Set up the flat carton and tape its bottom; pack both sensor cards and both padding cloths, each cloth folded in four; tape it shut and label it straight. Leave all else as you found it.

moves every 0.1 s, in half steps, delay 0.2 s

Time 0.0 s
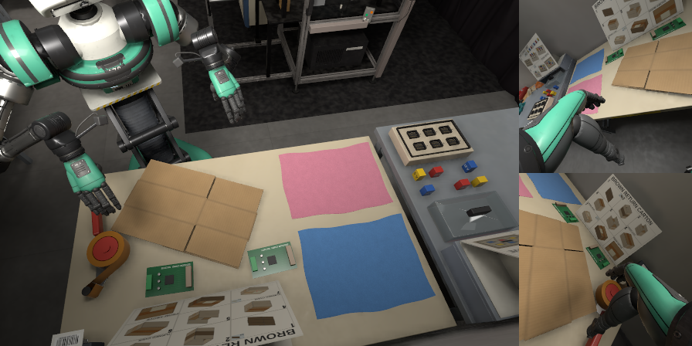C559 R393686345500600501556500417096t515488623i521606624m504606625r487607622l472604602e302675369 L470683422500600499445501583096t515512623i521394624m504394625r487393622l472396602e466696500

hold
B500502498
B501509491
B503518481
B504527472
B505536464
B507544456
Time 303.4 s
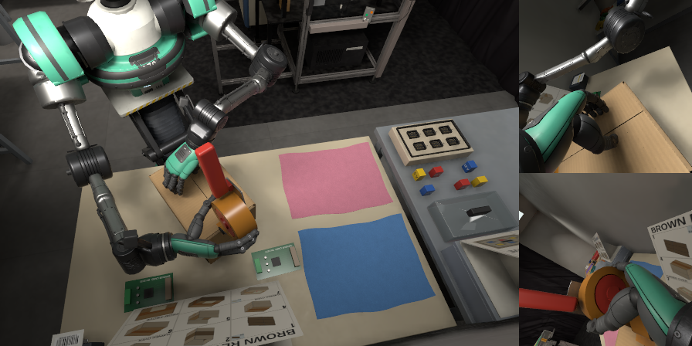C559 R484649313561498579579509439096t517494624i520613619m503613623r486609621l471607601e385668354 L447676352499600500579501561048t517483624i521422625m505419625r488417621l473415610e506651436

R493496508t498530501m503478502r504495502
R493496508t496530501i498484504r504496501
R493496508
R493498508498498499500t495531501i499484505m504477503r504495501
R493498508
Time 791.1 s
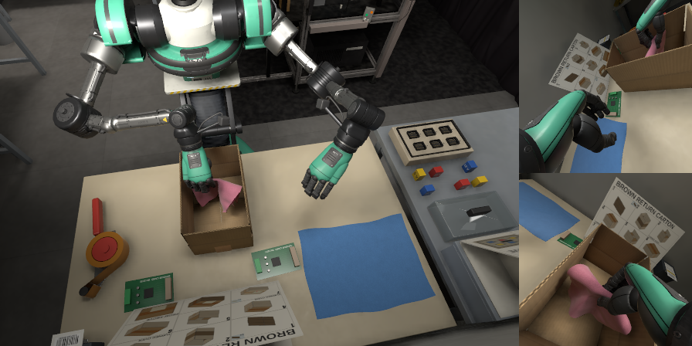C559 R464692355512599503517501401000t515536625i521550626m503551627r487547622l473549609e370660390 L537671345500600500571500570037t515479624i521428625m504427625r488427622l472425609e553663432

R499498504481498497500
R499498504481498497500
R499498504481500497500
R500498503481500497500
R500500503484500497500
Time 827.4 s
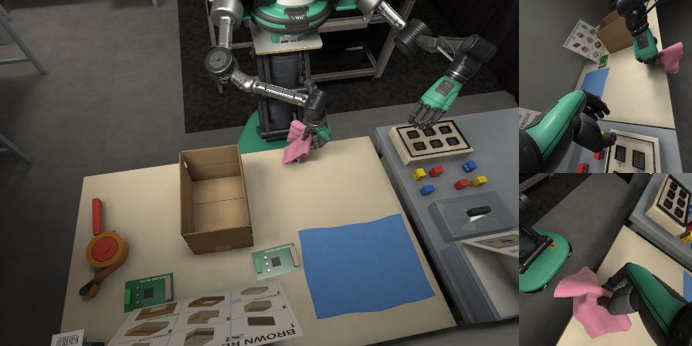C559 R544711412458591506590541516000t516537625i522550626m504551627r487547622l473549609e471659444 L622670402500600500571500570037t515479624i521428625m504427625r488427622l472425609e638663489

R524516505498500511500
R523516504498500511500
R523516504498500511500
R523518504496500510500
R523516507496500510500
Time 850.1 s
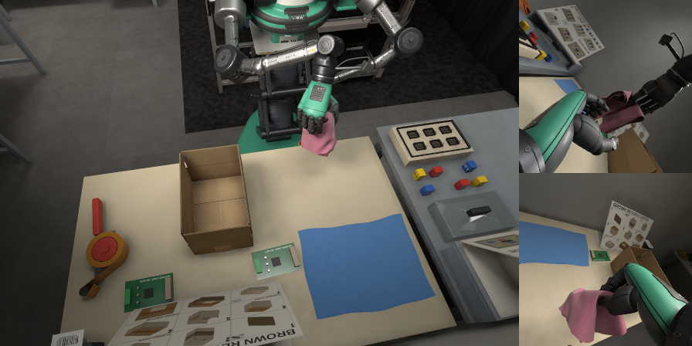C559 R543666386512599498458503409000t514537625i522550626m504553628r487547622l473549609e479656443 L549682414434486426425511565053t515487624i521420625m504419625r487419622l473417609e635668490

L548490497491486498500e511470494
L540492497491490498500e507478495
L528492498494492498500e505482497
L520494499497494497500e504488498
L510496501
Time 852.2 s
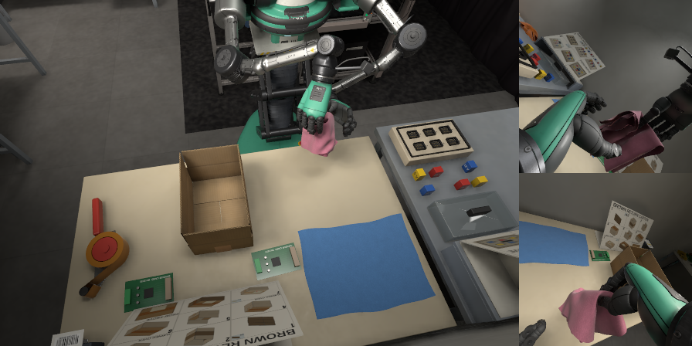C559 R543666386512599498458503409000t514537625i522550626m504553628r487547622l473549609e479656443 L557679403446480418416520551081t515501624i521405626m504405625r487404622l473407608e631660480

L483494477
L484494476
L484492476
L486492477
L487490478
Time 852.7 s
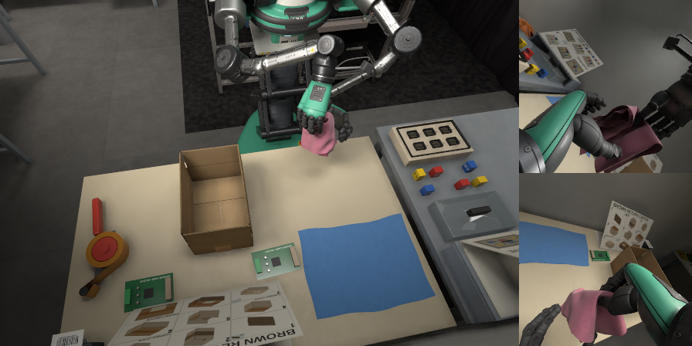C559 R543666386512599498458503409000t514537625i522550626m504553628r487547622l473549609e479656442 L553678397446480418416520550082t515502624i521405626m504404625r487404622l474407608e627661477

L489492480500498500500e485494487
L492494485
L495496490
L497496495
L498498499
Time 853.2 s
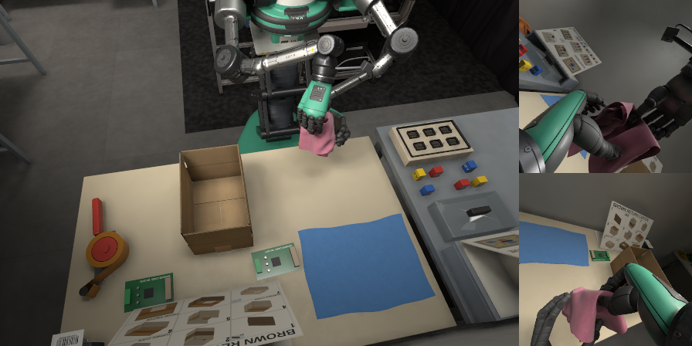C559 R543666386512599498458503409000t514537625i522550626m504553628r487547622l473549609e479656443 L550676392447480418416520550082t515502624i521405626m504404625r487404622l474407608e623660474

hold
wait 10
L502498501t500497501i500501500m500501500r500504500l499499500
Lt501487501i500505501m500503500r500506500l499501501
L503500503t501473500i500513501m501507500
L505500504t502460495i499520500m501511499
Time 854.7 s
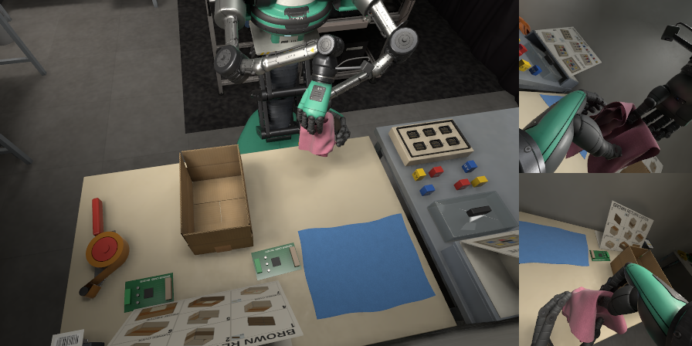C559 R543666386512599498458503409000t514537625i522550626m504553628r487547622l473549609e479656443 L550676391447480418416520550082t515501625i521405626m504404625r487405622l473407608e622660474

L506502502t502464492i499521498m500513499r500504500l500503501
L506500502t502476491i500517496m500513498r500506500l499503501
L505500504t500498498i500504498m500506499r500505500
L503500503t498516504i501497500m500504500r500508500l499507501
L503500503501502498500t498531507i501487502m500496502r500504500l500503500
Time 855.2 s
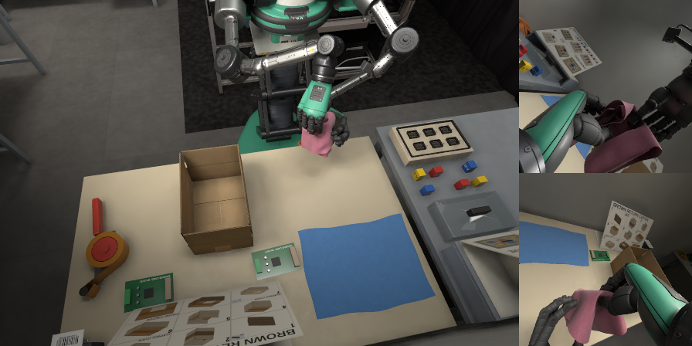C559 R543666386512599498458503409000t514537625i522550626m504553628r487547622l473549609e479656443 L551676392447480418416520550016t517456619i520431624m504420624r487413622l472410609e623660474

Lt498521505i501494502m500502502r500508500l500507500
Lt499515502i500494501m500499501r500502500l500502499
Ll501502500
hold
hold
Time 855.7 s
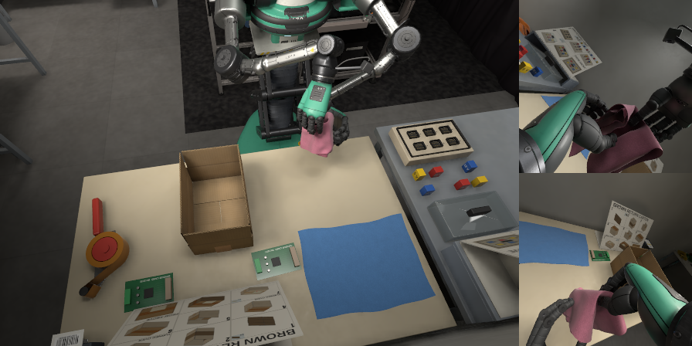C559 R543666386512599498458503409000t514537625i522550626m504553628r487547622l473549609e479656443 L552677392446481418416520551045t515482624i521423626m504423626r487422622l472419609e624660475

hold
Lt500497500i500503500m500503500r500503500l500501500
Lt500495500i500505500m500505500r500505500l500503500
L500498500t500495500i500506500m500505500r500505500
Lt501492499i500504499m500502499r500506500l500506500
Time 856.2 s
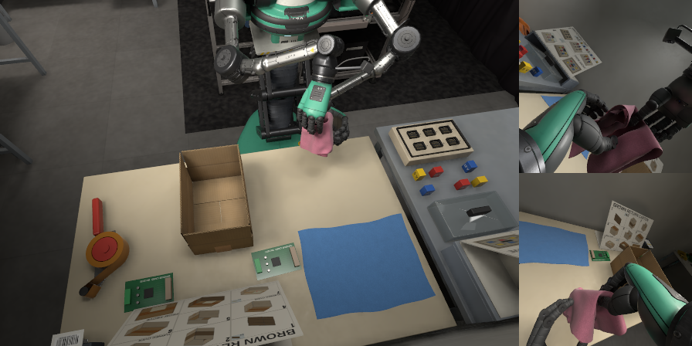C559 R543666386512599498458503409000t514537625i522550626m504553628r487547622l473549609e479656443 L551677392446481418416520551047t515484624i521422626m504423626r487422622l473419610e624660475

Lt502477495i500512498m500506498r500506500l499509500
L500500500t503468490i500516496m500509497r500505500
Lt503472490i499516496m500510498r500504500l500506500
L500500500t502478490i499514495m500510498r500506500l500506500
Lt502485493i499513496m500509498r500506500l500506500
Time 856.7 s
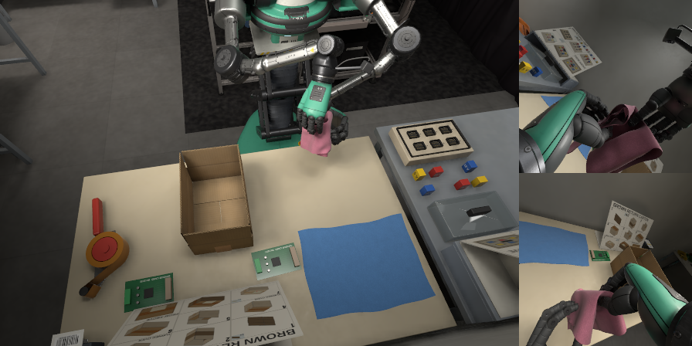C559 R543666386512599498458503409000t514537625i522550626m504553628r487547622l473549609e479656443 L551676392446481418416520551005t517456618i521439623m504433623r487431622l472429610e624660475

L501498498t502484492i500515495m500508498r500506500l500506500
Lt502483491i500517495m500508498r500504500l500504500
Lt502481490i500518494m500508498r500504500l500504500
L498498499t502480490m501509498r500503500l500503500
Lt502479489i499519493m501510497r500503500l500503500
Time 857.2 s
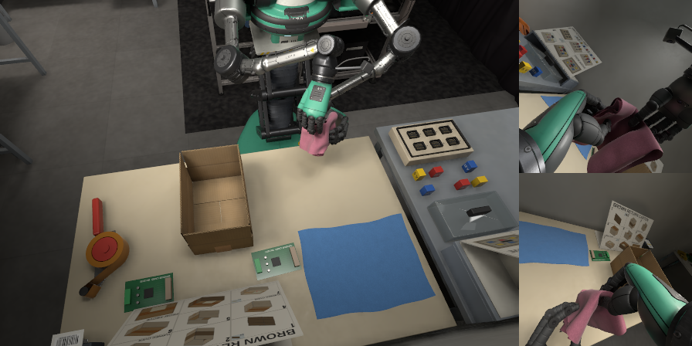C559 R543666386512599498458503409000t514537625i522550626m504553628r487547622l473549609e479656443 L552676392446481418416520551000t517454618i521439624m504439623r487439622l472437610e624660475

Lt502478488i498520492r500503500l500503500
L500500500m500511496r500503500l500503500
Lt502477488i499521492
Lt503477487r500502500l500502500
Lt503476486i500522491m501511495
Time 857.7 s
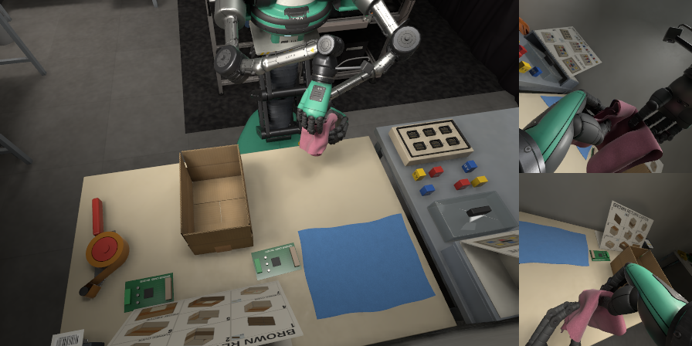C559 R543666386512599498458503409000t514537625i522550626m504553628r487547622l473549609e479656443 L551676391446481418416520551000t516454619i519439625m504440625r487444622l472442610e624660475

Lt503475486i498522491m501512495r500502500l500502500
hold
Lt503475486
Lt502474485i496523490m501513494r500502499l500501500
hold
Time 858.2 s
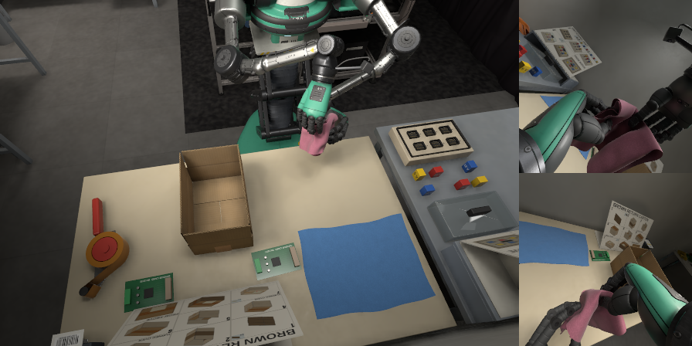C559 R543666386512599498458503409000t514537625i522550626m504553628r487547622l473549609e479656443 L551676391446481418416520551000t519454620i525440626m504440625r487446622l472444610e624660475

hold
Lt503474485m500511495
hold
Ll500501500
Lm501511495
Lr500501500
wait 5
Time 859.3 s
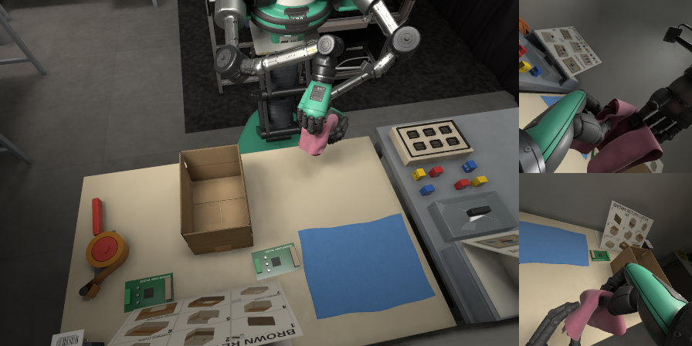C559 R543666386512599498458503409000t514537625i522550626m504553628r487547622l473549609e479656443 L551676391446481418416520551000t517454620i516439626m504443625r487448621l472446610e624660475

hold
R500492500t506541478i496477488m501484491r500501500l500501501e495486496
R500484500t505531487i497484493m500488493r500502500l500502501e494478495
R498474499t502509497i499500499m500500497r500508500l501506500e497476495
R499470502t502505499i498501499m502499497r500504500l499505500e498474493 Li504525490
R498466499t501499499i498510500m502505498r500508500l499508500e498474493
R497464497t502501499i498503499m501502499r500503500l499504500
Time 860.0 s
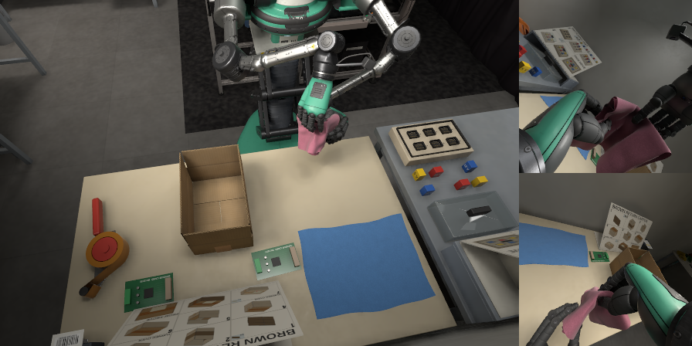C559 R543662386512599498458503409001t514538625i523553626m503554626r487552622l473553609e478652442 L551676391446481418416520551000t517454620i516439626m504443625r487448621l472446610e624660475

R495466496t501495499i499508498m501508499r500507500l501506500 Lt503473485
R494472498t500490500i500509499m500510500r500509500l500509500
R493478496500492500500t500484500i501514500m500514500r501511500l500514500
R490480496499486502500t500496500i501502501m499502501r500504500l500504500 Lm501511495l500501500
R485480495497482503500t500496500i500503501m500503501r500506500l500505500 Lt503473484r500501500
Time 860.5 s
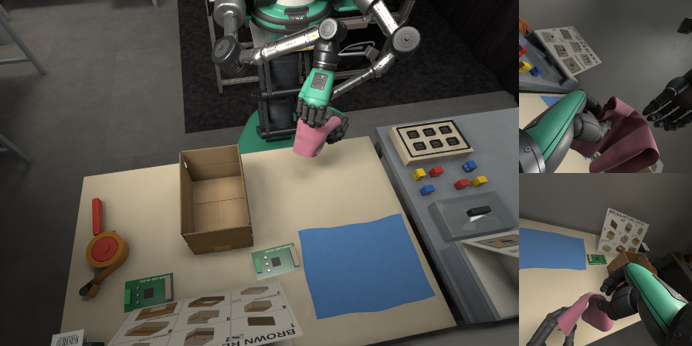C559 R542655385512599498458503409018t515531624i521564624m505564625r487562622l473564609e478647440 L551676391446481418416520551000t517453621i515439626m504443625r487448621l472446610e624660475

R483482496499482504500t500494500i500506500m500506500r500509500l500508500
R481482494500482503500
R478482494499482502500t500499500i500501500m500501500r500501500l500501500
R476486495499482502500t500497500i500502500m500502500r500502500l500502500
R473488492500482503500 Li504526489
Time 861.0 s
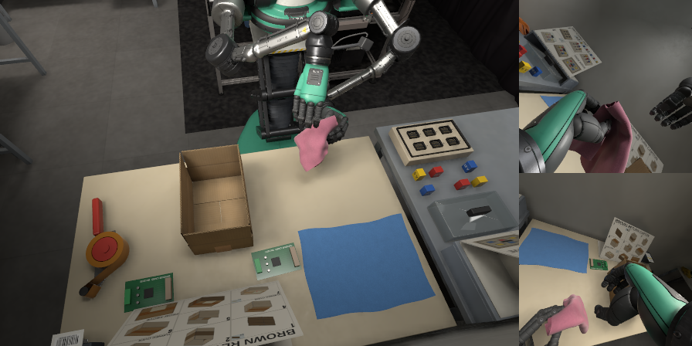C559 R538650384510600499473502404038t515521624i521574625m504573625r488574622l473576610e474645440 L551676391446481418416520551000t517453621i516439626m504443625r487449621l473447610e624660475

R470488492500482503500
R467488492500482503500m500502500 Lm500512494
R464490493500482503500m500501500
R463490491497482503500
R464494493499484502500
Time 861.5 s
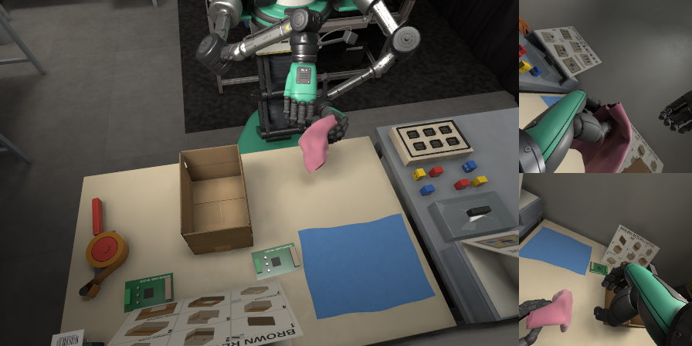C559 R530647382507600500489501401041t515519624i521575625m504575625r488575622l473577610e467645441 L551676391446481418416520551000t519453621i520439626m504443626r487449621l473447610e624660475

R468496494500486503500
R476498495500490503500
R483498496499492502500
R490500499
hold
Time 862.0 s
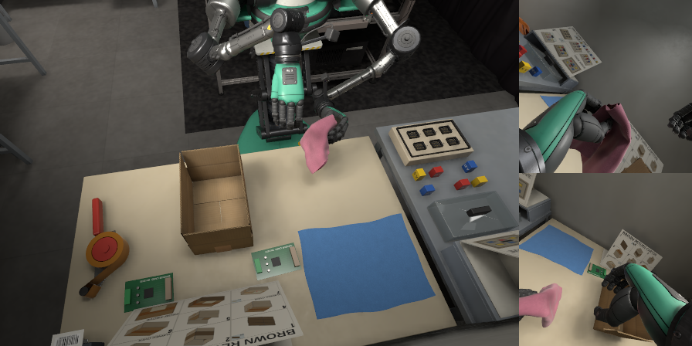C559 R522646380505600500502500400041t515519624i521575625m504575625r488575622l473578610e460645442 L551676391446481418416520551000t519453621i520439626m504443626r487449621l473447610e624660475

hold
hold
hold
hold
hold
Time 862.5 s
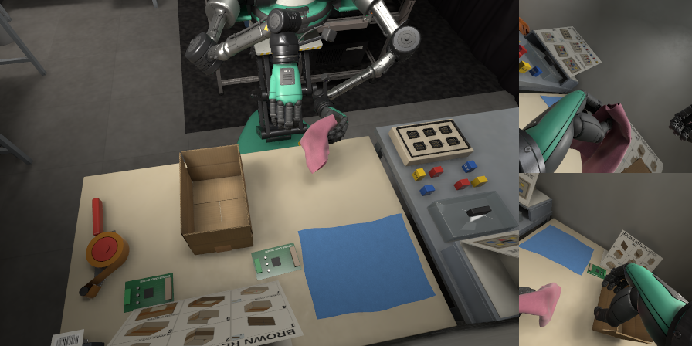C559 R521646380505600500503500400041t515519624i521575625m504575625r488575622l473578610e458646442 L551676391446481418416520551000t519453621i520439626m504443626r487449621l473447610e624660475

hold
hold
hold
hold
hold
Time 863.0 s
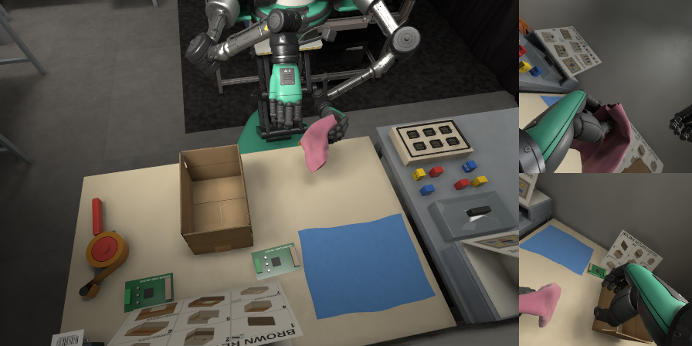C559 R521646380505600500503500400041t515519624i521575625m504575625r488575622l473578610e458646442 L551676391446481418416520551000t519453621i520439626m504443626r487449621l473447610e624660475

hold
hold
hold
hold
hold
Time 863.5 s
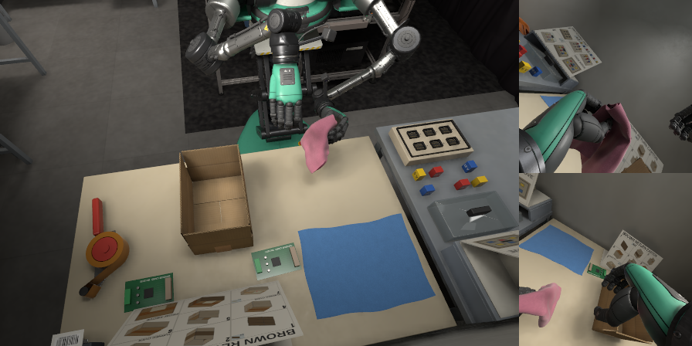C559 R521646380505600500503500400041t515519624i521575625m504575625r488575622l473578610e458646442 L551676391446481418416520551000t519453621i520439626m504443626r487449621l473447610e624660475

hold
hold
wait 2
Le502516510
Le505544528
Le506566542
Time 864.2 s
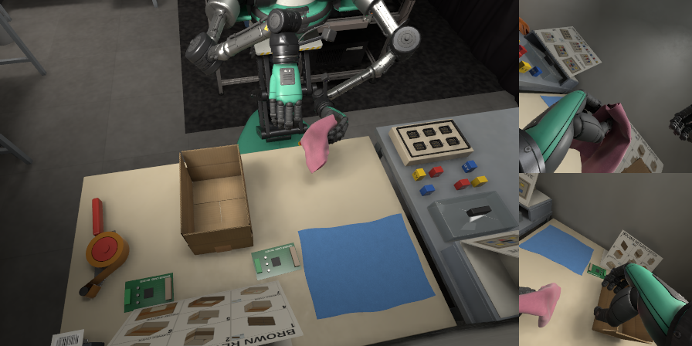C559 R521646380505600500503500400041t515519624i521575625m504575625r488575622l473578610e458646442 L551676391446481418416520551000t519453621i520439626m504443626r487449621l473447610e624660475

Le502570547
L502502501e495570549
L499500502e486566549
Le481566550
Le475564550
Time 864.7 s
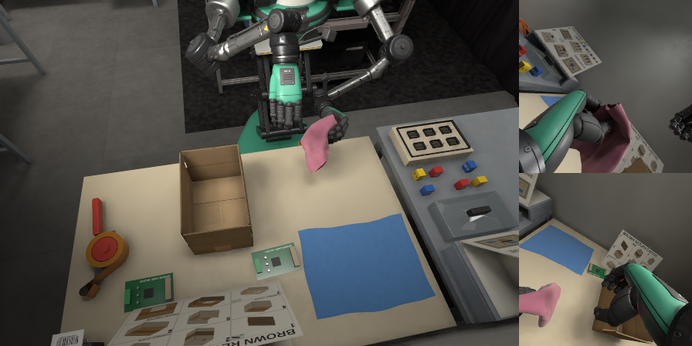C559 R521646380505600500503500400041t515519624i521575625m504575625r488575622l473578610e458646442 L551676391446481418416520551000t519453621i520439626m504443626r487449621l473447610e625675484

Le468562552
Le463558552
Le454556553
L499502502e447554552
Le440550551
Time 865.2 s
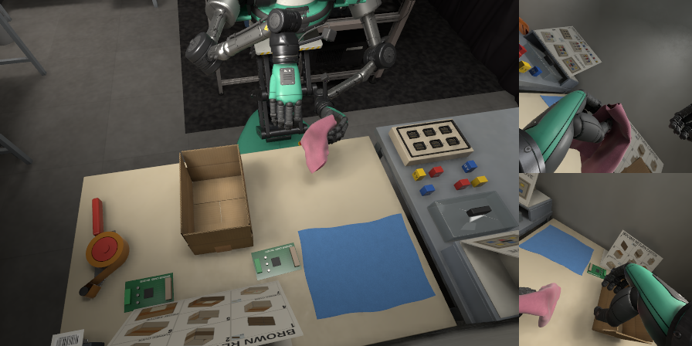C559 R521646380505600500503500400041t515519624i521575625m504575625r488575622l473578610e458646442 L551676391446481418416521551000t519453621i520439626m504443626r487449621l473447610e618691498

Le433546550
L499500502e425540549
Le420532547
Le414526544
L502498501500500500500e423516537
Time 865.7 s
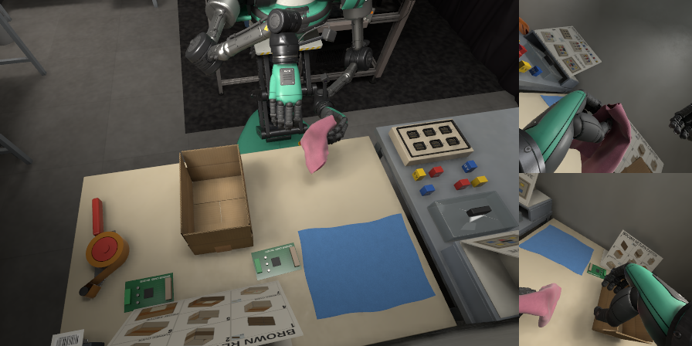C559 R521646380505600500503500400041t515519624i521575625m504575625r488575622l473578610e458646442 L552676391446481418416521551000t519453621i520439626m504443626r487449621l473447610e602703511

R494502500500496500500 L503496503498500493500e462508520
R487502499500492500500 L507490504496498486500e500500506
R479506500500488500500 L512486505494498479500
R476506500499486502500 L515482507493498475500
R475508502499484502500 L515484507492498472500
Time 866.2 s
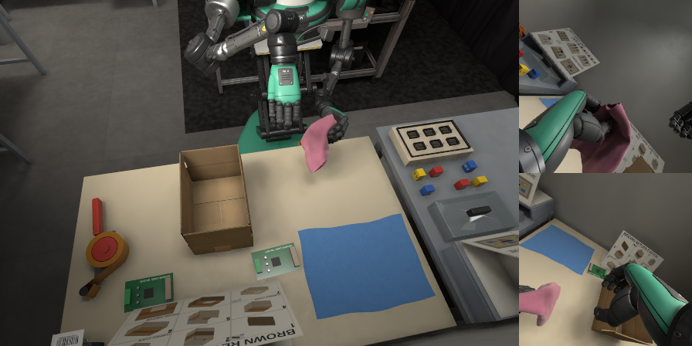C559 R520646380505600500506500400041t515519624i521575625m504575625r488575622l473578610e457646443 L552676392445483418417526550000t519453621i520439626m504443626r487449621l473447610e589707519

R475506502500484500500 L515482507491498471500
R473506500500484500500 L513482506491500471500
R475508502500484500500e468502512 L512484508492500472500
R475506502499486502500e472502510 L512484508492498472500
R476506500499486502500e478504510 L512482508491498474500
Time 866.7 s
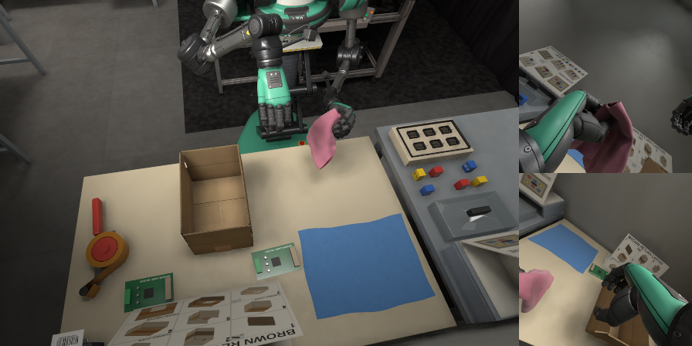C559 R513648380505600500519500402041t515519624i521575625m504575625r488575622l473578610e450649446 L556672393443491418426549546000t519453621i520439626m504443626r487449621l473447610e597706519

R477506502500484500500 L510482506492500472500
R476506500500484500500 L508482507491500471500
R477508502502484501500 L508484507491498471500
R477506502500486500500 L505484507492498472500
R479506500499486502500 L505484507492498472500
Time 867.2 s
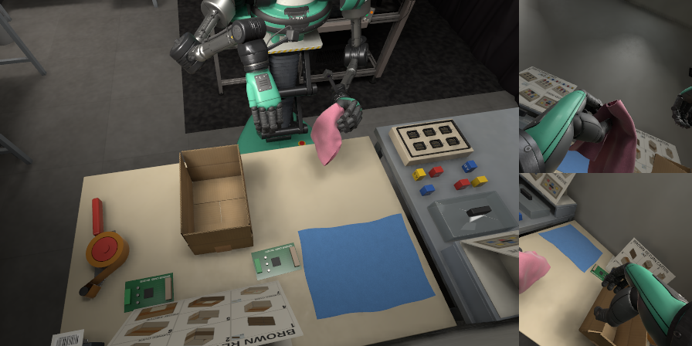C559 R507650380504600500533499406041t515519624i521575625m504575625r488575622l473578610e444650449 L559668395443499418440569541000t520453621i520439626m504443626r487449621l473447610e605704519

R476506500499484502500 L502484507492500472500
R479506500500484500500 L502484507494500473500
R479506500500486500500 L500484506497502473500
R479506500500488500500 L497480503502506473500
R477504502500488500500 L496480505505508473500
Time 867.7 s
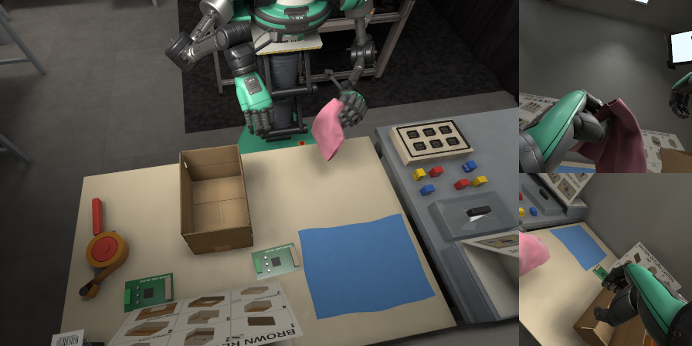C559 R501652380503600500546499411041t515519624i521575625m504575625r488575622l473578610e439651451 L559664397445508417459584535000t520453621i520439626m504443625r487449621l473447610e611702518

R477506502500488500500 L498482509508508473500e373532515
R477506502499488502500 L499486507510508474500e412518500
R477506502499488502500 L502486504511506472500e475502486
R480506501502488501500 L502484504510506474500e518494479
R482506500502490501500 L502484504510508474500e537490476
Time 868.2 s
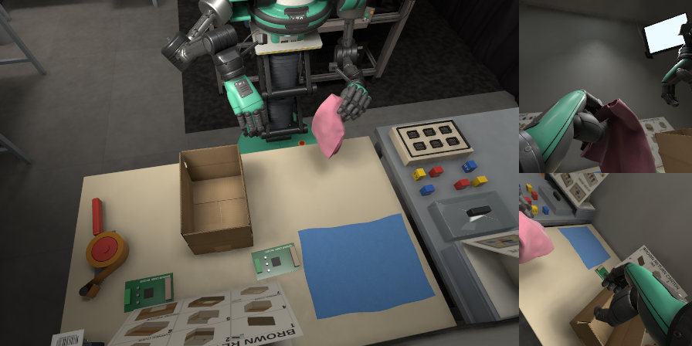C559 R496654381502600500555499417041t515519624i521575625m504575625r488575622l473578610e436652454 L559661398444525421483590541000t520453621i520439626m504443625r487449621l473447610e593707521

R482506500500490500500 L500484506508508473500e549486474
R480504501499488502500 L498482506508508473500e552482471
R480504501500488500500 L498482506510508474500e543482469
R483504501500488500500 L498482506510508474500e535480466
R486504501500488500500 L498482506508508473500
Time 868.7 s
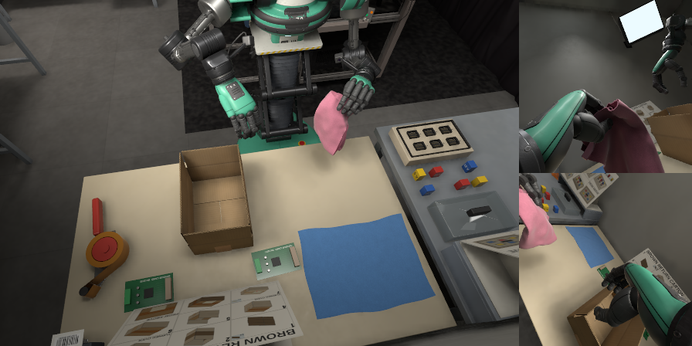C559 R490655381501600501564500423041t515519624i521575625m504575625r488575622l473578610e433653456 L559658400448545427508587548000t520453621i520439626m504444625r487449621l473447610e602704514

R487504499499488502500 L498482506508508473500
R489504501500490500500 L498482506511506475500
R489502501500492500500 L496480507514500481500
R490502502500494500500 L495478509519492485500
R492502501500494500500 L495478509522488487500
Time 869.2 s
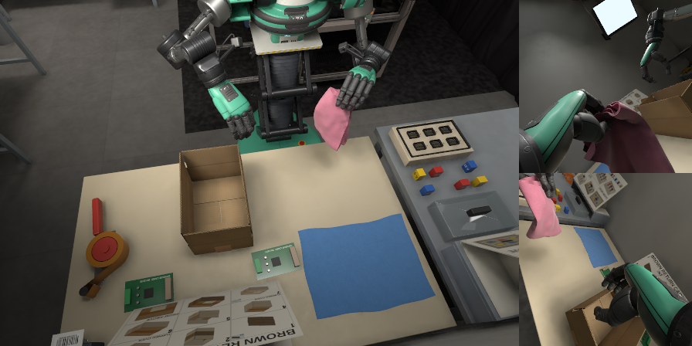C559 R487656381501600500571499430041t515519624i521575625m504575625r488575622l473578610e432653457 L559654401456562435532578553000t520453621i520439626m504444625r487449621l473447610e610698505

R492500501 L495476509523486491500
R493500499499496502500 L492476509523486491500
R494502500 L492476509525486490500
R494502500500496500500 L492476509525484490500
R494500500500496500500 L491476508523484491500
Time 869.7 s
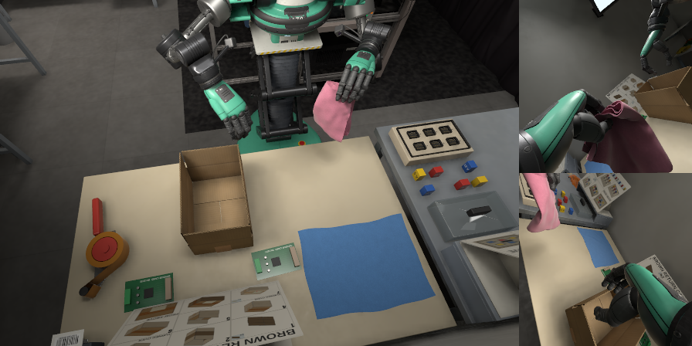C559 R484657381501600500575499434041t515519624i521575625m504575625r488575622l473578610e431653458 L558649404470578445533563570000t520453621i520439626m504444625r487449621l473447610e608693493

R496500502500496500500 L491476508522486490500e503446444
R496500502500496500500 L491476508523486488500e513438445
R496500502502496501500 L492478509525486490500e508436448
R494500500502496501500 L492478509523486491500e501436453
R494502500500496500500 L491480508523486491500e504436459
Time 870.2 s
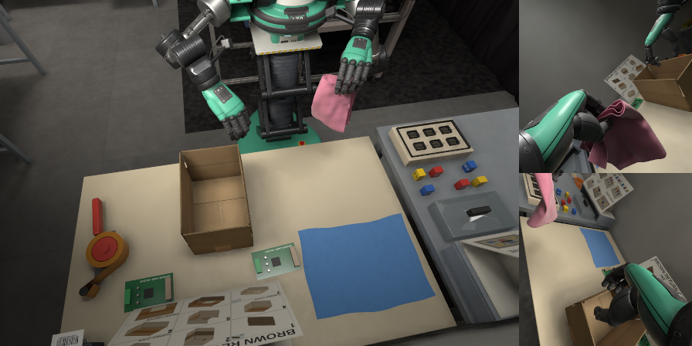C559 R483657381501600500577499436041t515519624i521575625m504575625r488575622l473578610e431653458 L556644407484590459528543586000t520453621i520439626m504444625r487449621l473447610e608680479

L492484506524484494500e505434464
R497500500500498500500 L493486505523482498500e504440471
R497500500500498500500 L493486505520482504500t501472484e503448476
R496500502500496500500 L492486503520482507500e500450479
R496500502 L492488503522480506500e497452482
